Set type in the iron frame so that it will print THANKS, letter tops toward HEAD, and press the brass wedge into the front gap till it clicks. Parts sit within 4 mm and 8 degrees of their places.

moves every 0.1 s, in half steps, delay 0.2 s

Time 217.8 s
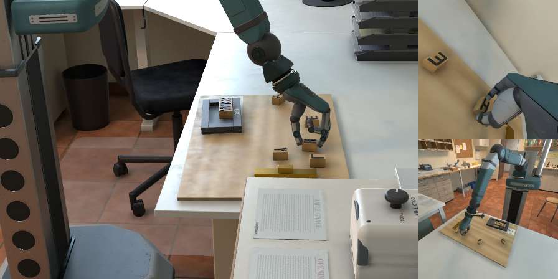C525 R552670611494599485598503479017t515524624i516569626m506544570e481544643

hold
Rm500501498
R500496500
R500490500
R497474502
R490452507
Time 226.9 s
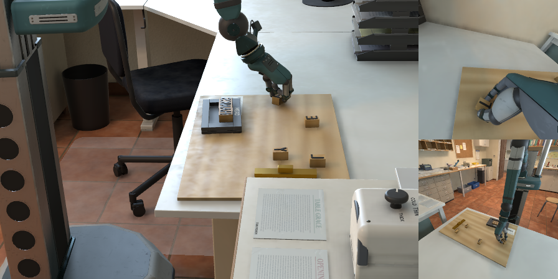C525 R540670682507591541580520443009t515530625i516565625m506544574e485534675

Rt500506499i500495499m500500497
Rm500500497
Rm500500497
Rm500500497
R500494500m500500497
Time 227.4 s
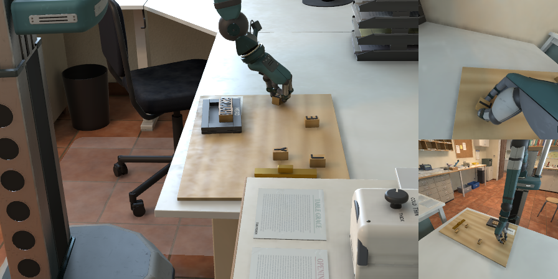C525 R540670683507591541580520443008t515531625i515565625m507544569e485534675

R500484500498498501500
R501470502494488505500
R502460503487476509500
R505468504480462517500
R506484505475450523500
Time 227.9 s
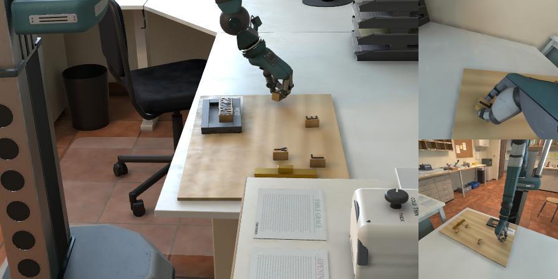C525 R540665683501593537584520449008t515532625i515565625m507544567e482529676

R507496510473442524500
R507500510476440525500
R504502509478438524500
R504502509480438524500
R504502509482438523500
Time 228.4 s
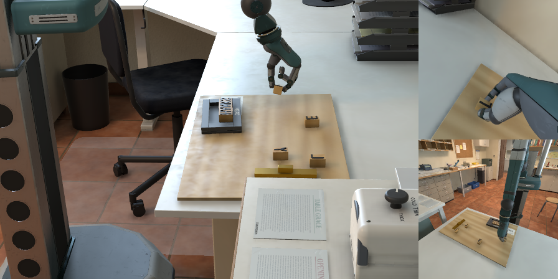C525 R540664683469595509594532489008t515532625i515565625m507544567e482530678

R503502510485436523500
R501502509488436524500
R501502509490436524500
R500504507492436523500
R499504508495434524500
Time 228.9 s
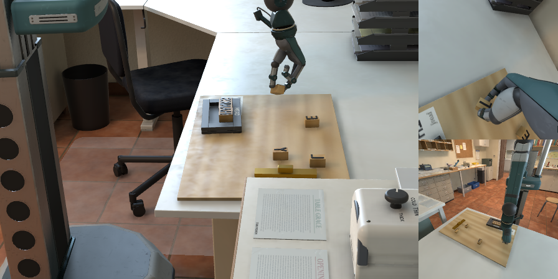C525 R540664684455586475578552535008t515532625i515565625m507544567e485537681

R499502508498434524500
R499502506499436523500
R498502504502436523500
R496502505505436524500
R496502505506436525500
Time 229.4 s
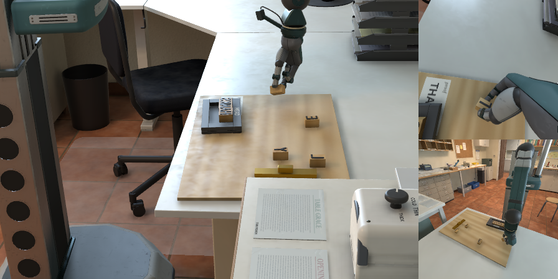C525 R540664685461576448535565568008t515532625i515565625m507544567e488546685

R498502504509436526500
R498502504512438526500
R497504502513442525500
R497512502513456521500
R497520502508472514500
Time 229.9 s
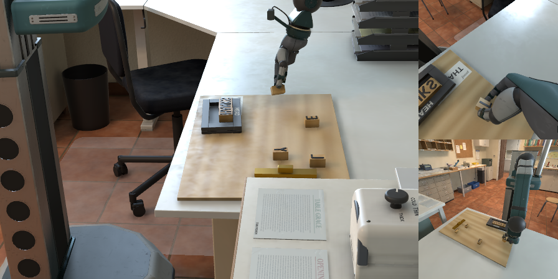C525 R540665685478574437478559578008t515532625i515565625m507544567e490557687

R500522503505486506500
R500520503
R498514501500500500500
R500508500t500503499i501496499
Rt500501500i500499500
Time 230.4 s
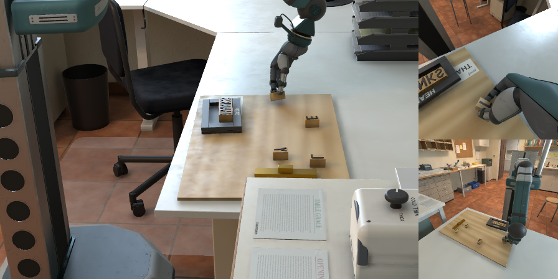C525 R539669686482576437464555576008t515532625i515565625m507544567e491565688

Rt500499500i500501500
Rt500497500i500503500
Rt500495500i500505500
Rt500493500i500505500m500500502
Rt500495500i500502500
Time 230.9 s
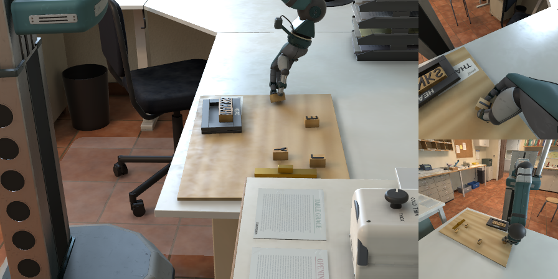C525 R540670686482575437464555576014t515527625i515569626m507544567e491565688

Rm500500506
Ri500499500m500500506
Rm500500502
Rm500500502
hold
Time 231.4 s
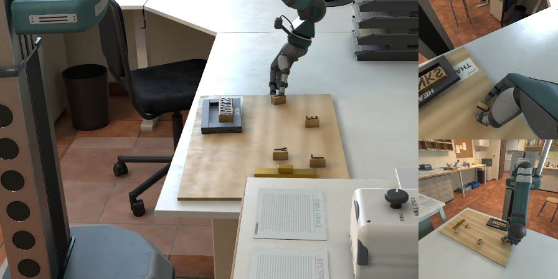C525 R540670686482575437464555576018t515524625i515570626m507543573e491565688

hold
R500492500
R500484500500502497500
R500474500497514485500
R499468498494530472500t500495500i500505500
R499474498493544460500t500494500i500506500
R498484497497554452500
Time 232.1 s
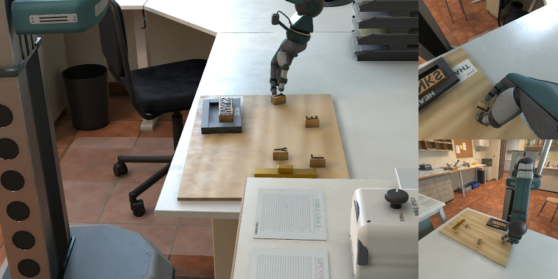C525 R540665686483576437478559578020t515523625i515571626m507543574e490554688

R496492498501560447500
R496492498507562448500i500501500
R496492498512560449500
R499492498515558449500
R498492497521558450500
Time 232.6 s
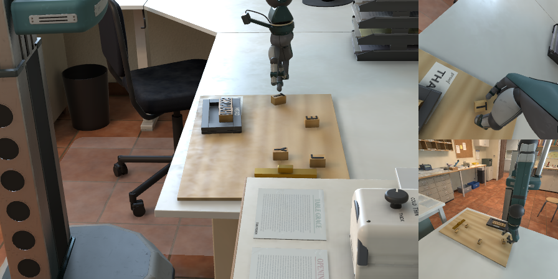C525 R539663686487584447545552573027t515518625i515576626m507543574e483533685

R496492498525556450500
R496494498526550454500
R496498498526540461500
R498502497518528474500
R499504496511516485500
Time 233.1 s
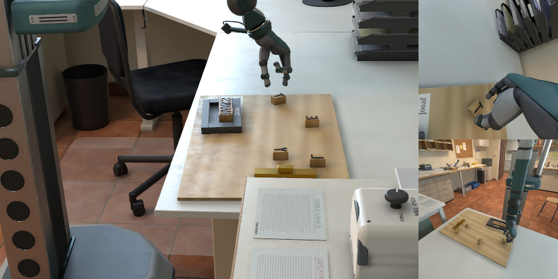C525 R539662686504595469587511548027t515518625i515576626m507543574e480526683

R500504497
hold
hold
R500500500500500500500
hold
hold
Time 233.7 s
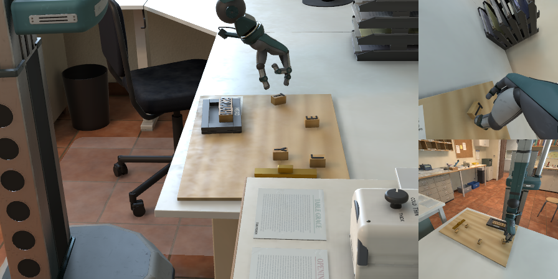C525 R539662685509596474591503541027t515518625i515576626m507543574e481527682

R502514496
R503526490500502500500
R506532488
R505530489500502500500
R502522493
R502514496
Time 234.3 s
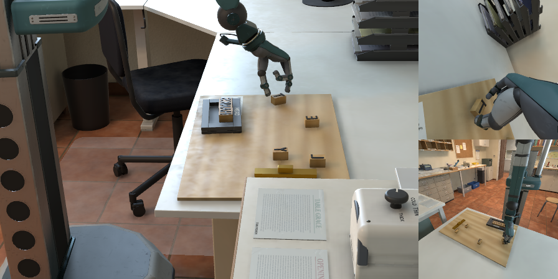C525 R540668683508596473591503540027t515518625i515576626m507543574e483532681

hold
hold
Rt500506500i500495500
R500502500
Rt500506500i500495500
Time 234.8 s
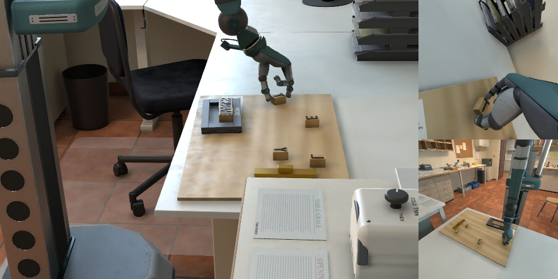C525 R540670683508596473592503540023t515520625i515574626m507543574e484533681

Rt500505500i500494500
Rt500505500
Rt500502499i500497499
Rt501505498i501495498m500500498
Rm500500497
Rt500507499i500494499m500500497
Rm500500497
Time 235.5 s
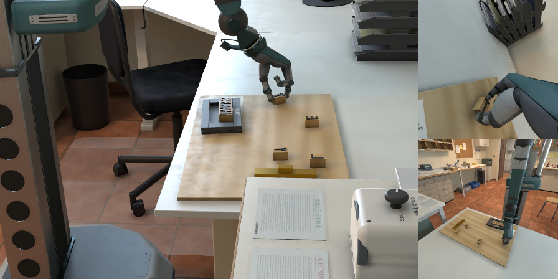C525 R540670683508596473592503540017t515524624i516570625m507544572e484534681

hold
Ri501494499m500500497
hold
R499498498
R499492498m500501498
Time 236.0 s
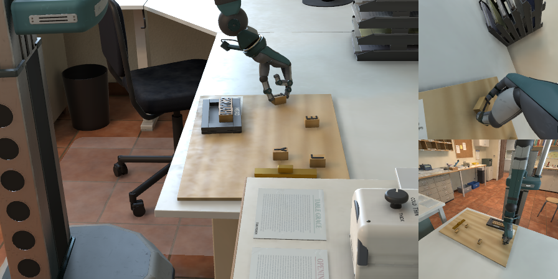C525 R540670683508596473592503540017t515525624i515570625m507544568e484534681

R499482498
R495460494500502500500
R485444483502504499500
R457452455503512500500
R430472425504520502500
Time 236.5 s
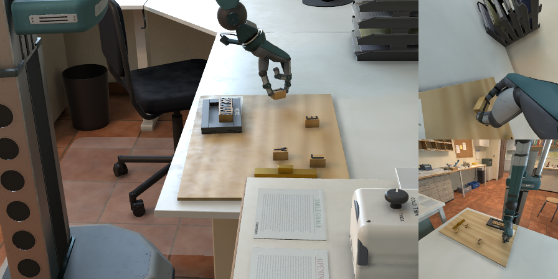C525 R538663682508596473592503539017t515525624i515570625m507545566e481527680

R417484410504526502500
R413490405504528502500
R410492404503530500500
R412492403501530502500
R422496413502528503500
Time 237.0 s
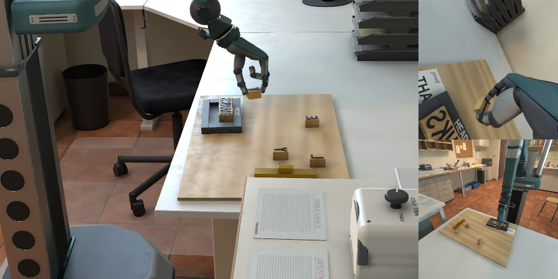C525 R515658659501597476599502515017t515525624i515570625m507545566e475518667

R433504425502526503500
R459514451501518502500
R482522476
R496518491
hold
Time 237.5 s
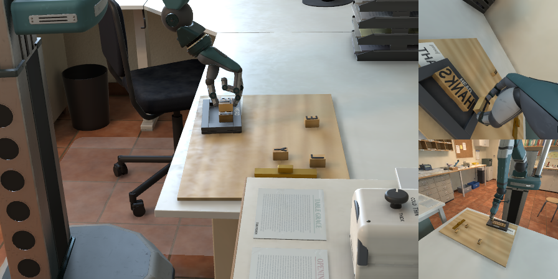C525 R504660646497597478600503500017t515525624i515570625m507545566e473519656

hold
hold
hold
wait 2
R500504500
R500510500499498498500
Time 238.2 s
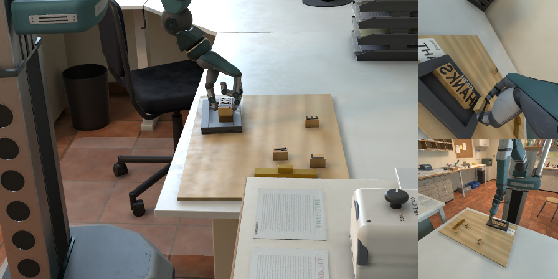C525 R504661646496597477600504500017t515525624i515570625m507545566e473520655

R500516500
R498518501
R501518504500498500500
R502516506
R502512503500498500500
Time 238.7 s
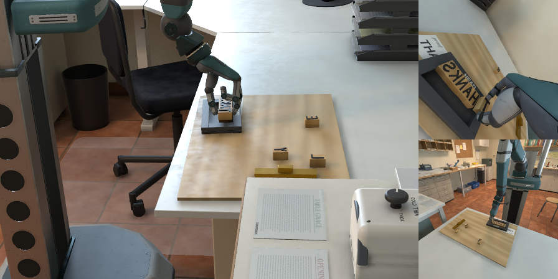C525 R504665646497597476600503501017t515525624i515570625m507545566e476524655

R501510502
R500508500
R500508500
R500506500
R500504500
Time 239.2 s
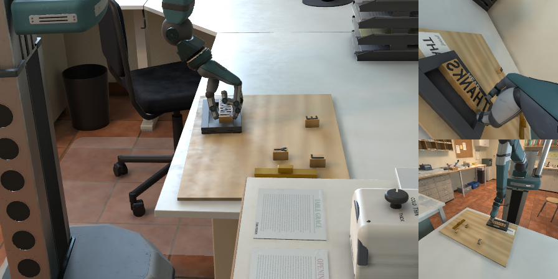C525 R504668647497597476600503501017t515525624i515570625m507545566e477526655

R500504500
hold
R500502500
hold
Rt501504499i501496499
Rt500502500i500499500
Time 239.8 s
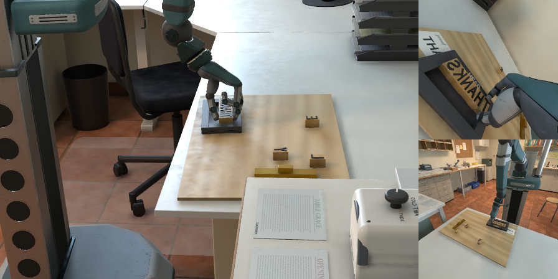C525 R504668647497597476600503501018t515525624i515569625m507545566e477527655

Rt500499500i500501500
Rt500497500i500503500
Rt500495500i500506500
Rt500495499i500507500m500499504
Rt500497500i500507501m500499505
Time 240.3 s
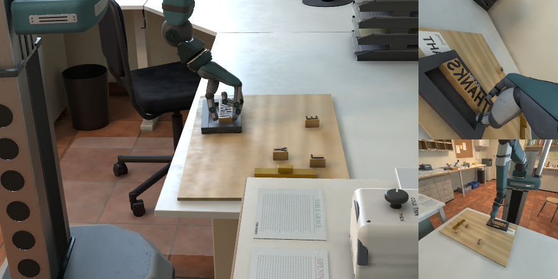C525 R504668647497597476600503501022t515521625i515571625m507545566e477527655

Ri500506501m500500506
Rm499500504
Ri501504500
Rm500500502
Rm500500501
hold
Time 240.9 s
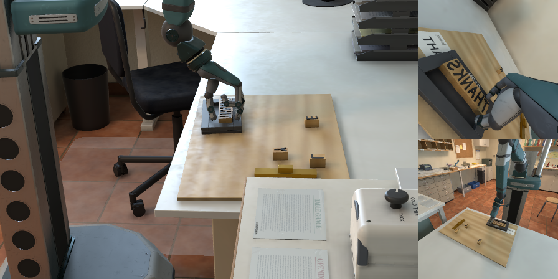C525 R504668647498597476600503501028t515518625i515578625m506544574e477527655

hold
R500494500e500492500
R500478500i500501501e500476500
R500460500i500498501e498460501
R499448498i500496500e496448501
R500448500e496448501
R500454500e498454501
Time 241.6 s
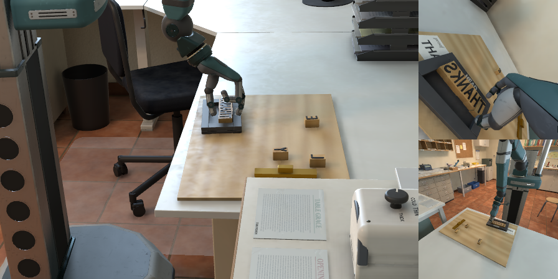C525 R504662647497597476600503501028t515518625i516578626m506544574e477519655

R500458500e500458500
R502458499e500458500
R502464499e503464498
R500476500e508476497
hold
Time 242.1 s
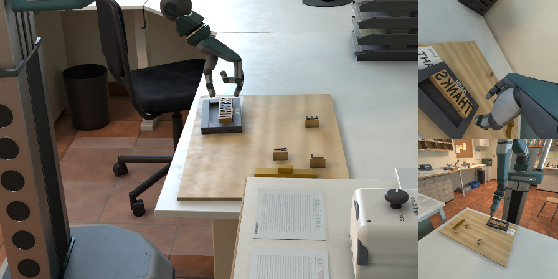C525 R504650647497597476600503501027t515518625i516576626m506544574e477508655

hold
hold
hold
hold
R500492500
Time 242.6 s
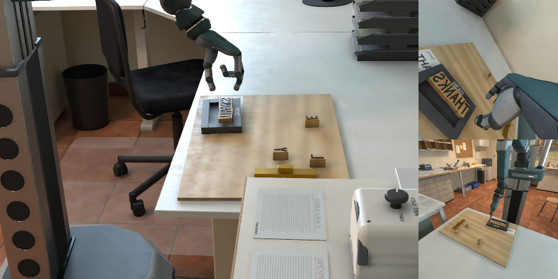C525 R504648647497597476600503501027t515518625i516576626m506544574e478507655

R501488494
R513490473497504500500
R528500447496506498500
R545512420494508499500
R553520402493508500500
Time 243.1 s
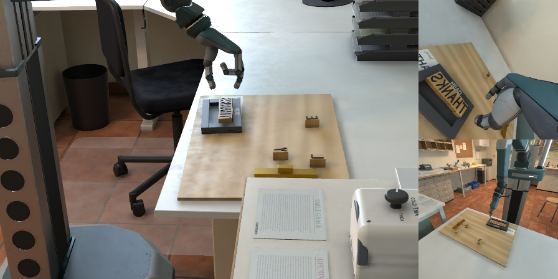C525 R506646643497597475600503500027t515518625i516576626m506544574e476506652

R555524393490506500500
R557524392489506498500
R559524390490504500500
R559524390490504500500
R557524392490504500500
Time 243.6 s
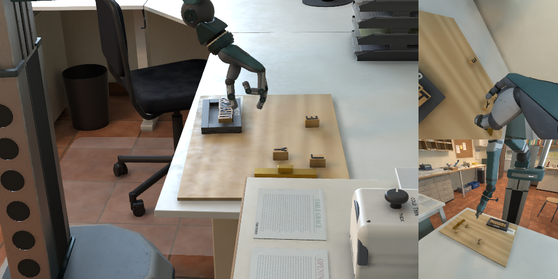C525 R520652618496595469600502494027t515518625i516576626m506544574e476515640

R554524394490502500500
R548526403490502500500
R540528419492500499500
R524528448494500499500
R508524474497502500500
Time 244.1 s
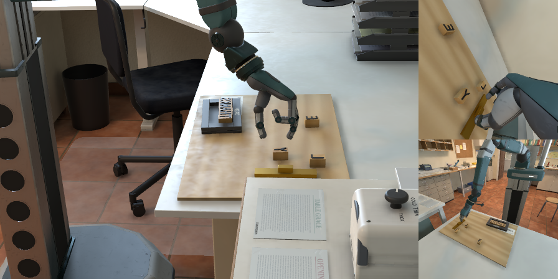C525 R533659591494592462600503491027t515518625i516576626m506544574e475530631

R500514493
R499506498
hold
hold
hold
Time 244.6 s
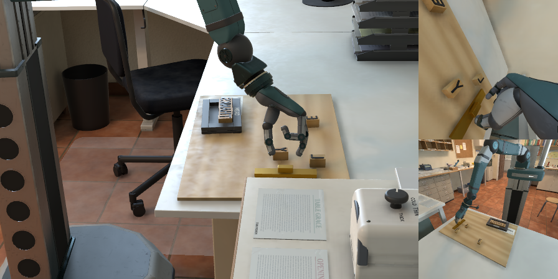C525 R535663586494592460599503490027t515518625i516576626m506544574e475535629

R500508497
R501516494500502500500
R499524491
R499524488500502500500
R499524491500502500500
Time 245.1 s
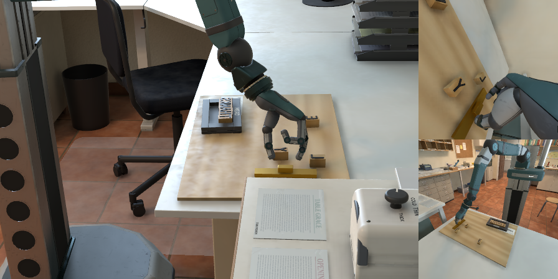C525 R535666585493592460599502489027t515518625i516576626m506544574e476538629

R500518493
R499514496
R499506496
R499504498
Rt500505500i499495500
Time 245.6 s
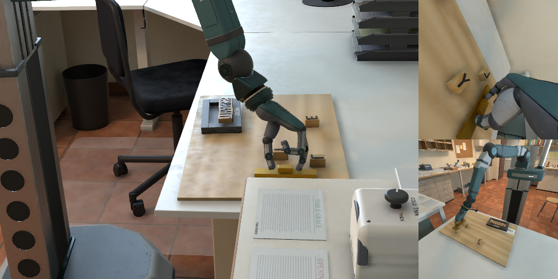C525 R535670583493592460599502489027t515518625i516575625m506544574e475542628

hold
Rt501505500i500495500
Rt500505500i500494500
Rt500505500i500493500
Rt500500499i500493500
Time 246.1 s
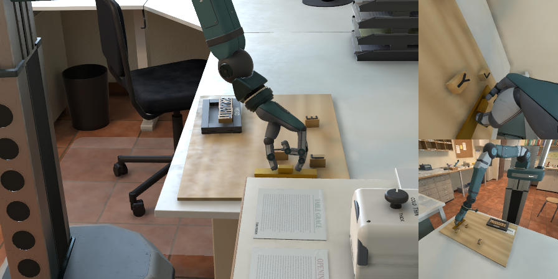C525 R535670583494591460599502489020t515523625i515572626m506544574e475542628

Ri501492499
Ri501491499
Ri501496499
Rt501510498i502489497m500500499
Rt501519496i503481494m500500497
Rt502524493i504475491
R497502500t502523494m500500497
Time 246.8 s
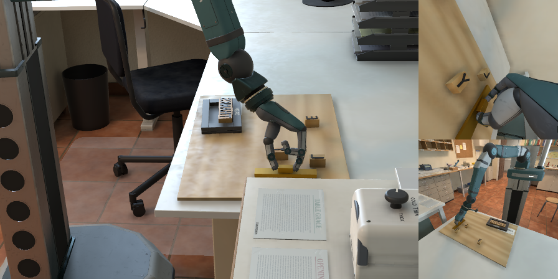C525 R535670583494591460599502488016t515525624i515567626m506544573e475542628

Rm500500497
Rm500500497
Rm500500497
hold
Rm500500497
R497494500
R498484501m500500497
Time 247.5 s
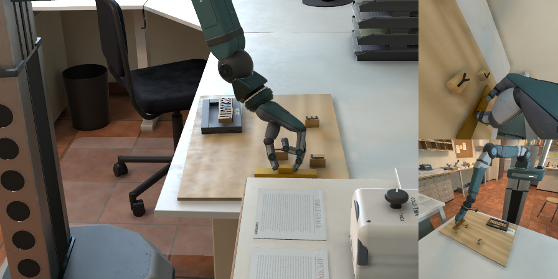C525 R535670583493591460599502489015t515526624i515566625m506544567e475542628

R501462509t502519495i504478493
R506446525500496500500t502521494i504477492m500501498
R510456565500490500500t501523493i504476492
R514482604500484500500
R516498624500480500500
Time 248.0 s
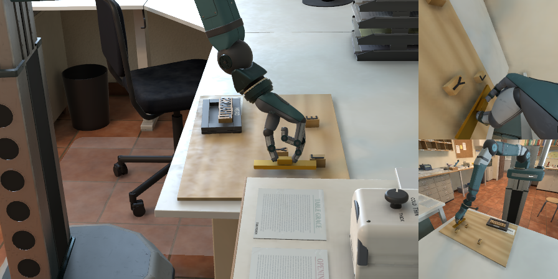C525 R536663586494592460600502490015t516525624i515566625m506544563e476533631

R516504624500478500500
R514506611501480502500
R513510592501484502500
R511520556502490499500
R503532525
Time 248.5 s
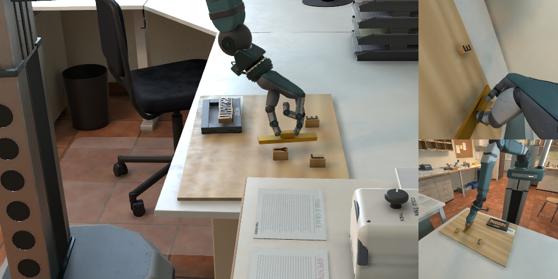C525 R540663615501592460600503508015t516525624i515566626m506545563e483530644

R500530507
R501520502
R501510502
R500506500500500500500t501517495i503482494
R500502500t500506499i501494499
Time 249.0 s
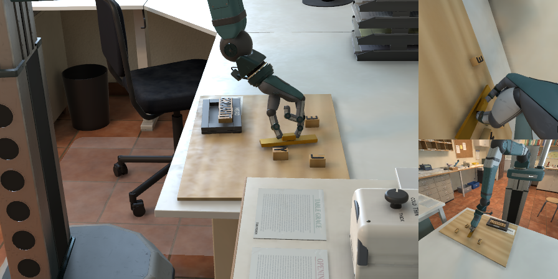C525 R540670620502592460599502511015t516525624i515566626m506545563e484536645

Rt500499500i500501500
Rt500497500i500503500
Rt500495500i500505500
Rt500494500i500507500m500499505
Rt500497500i500507499m500498507
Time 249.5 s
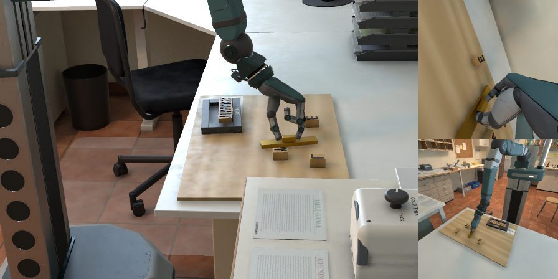C525 R541670620502592460599502511020t516522624i515569626m506545563e484536645

Rt500501500m500498507
Rt500502500m500500506
Ri500499500m500501504
Rm500501503
Ri500498501
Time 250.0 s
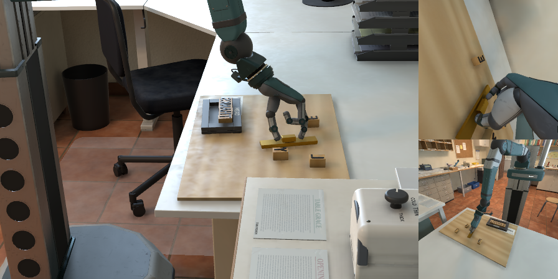C525 R541670620502592460599502511024t516520624i515575625m506543572e484536645

hold
hold
R500494500i500499500
R502486499501500502500
R508470494508506511500
R518460487519512523500t499499500i500501500
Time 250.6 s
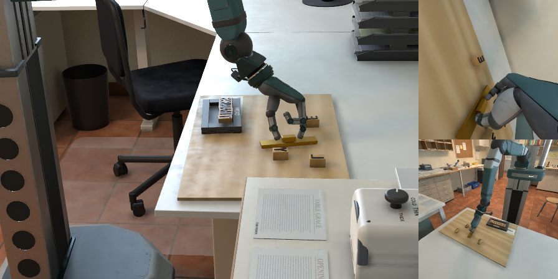C525 R541669620502592461599503511023t516520624i515574626m506543574e484535645

R530466480530522538500
R538478475537528550500t500499500
R538486475535530551500
R532492479529526546500
R519500486518518531500
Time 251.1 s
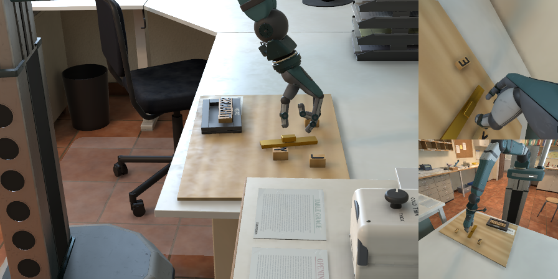C525 R547662616466593487594534496025t515519624i515575626m506544574e484537644

R510504493510510517500
R503504498503504508500
R500502500501502502500
hold
hold
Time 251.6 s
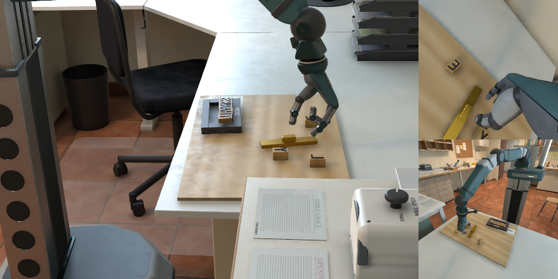C525 R549662615451587499587549492025t515519624i515575626m506544574e484550643

hold
R500512500
R500524500
R498536504
R499538508500498500500
R497528527500496500500
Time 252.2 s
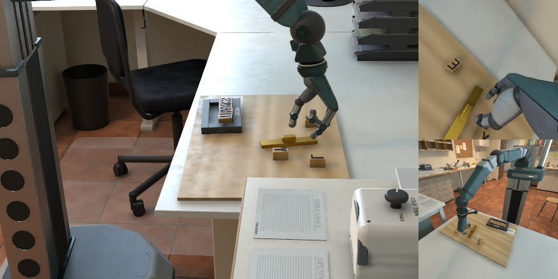C525 R549665615451587499587549492025t515519624i515575626m506544574e484554643

R496512545500492500500
R493502555500490500500
R488502558500490500500
R484502556500492500500
R478502555501492502500
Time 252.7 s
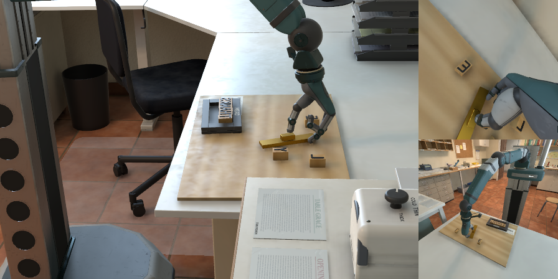C525 R548670624451587496587549496024t515519624i515573625m506544574e486551647

R473502552501492502500i501502500
R469502550501494502500
R464502546501494502500
R459502542501494502500
R454504539501494502500
